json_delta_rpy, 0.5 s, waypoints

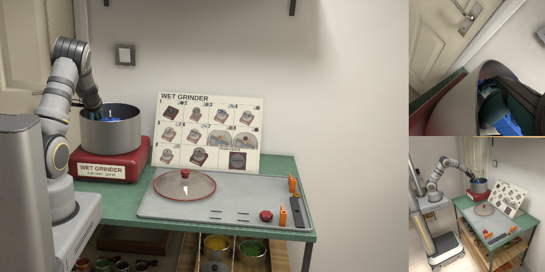R 599 62 957, 0 1 -100, 100 0 0, 58, tips 13 3 105, 20 74 105, 6 74 106. Base. Camera -783 -438 1506, 93 6 -37, 8 -100 4

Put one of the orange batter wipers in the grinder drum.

{"arm": {"position": {"x": 0.0, "y": 0.2, "z": 17.3}, "grip": 0.72, "thumb": {"thumb_x": 0.0, "thumb_y": 0.1, "thumb_z": 0.0}, "index": {"index_x": 0.0, "index_y": 0.8, "index_z": 0.0}, "middle": {"middle_x": 0.0, "middle_y": 1.0, "middle_z": 0.0}}, "base": {"forward": 0.0, "left": 0.1, "turn_left": 0.0}}
